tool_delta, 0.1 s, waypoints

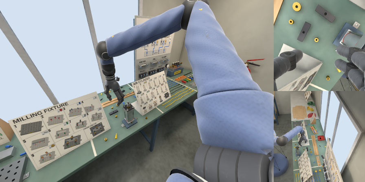R -166 445 528, 1 100 0, 88 -1 -48, 64, tips 0 -44 177, 15 42 178, -15 42 178. Base. Camera 634, 0 57 82, 100 0 0

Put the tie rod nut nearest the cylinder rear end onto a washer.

R500493552501500482501t500500500i500500500m500500500 B500500500
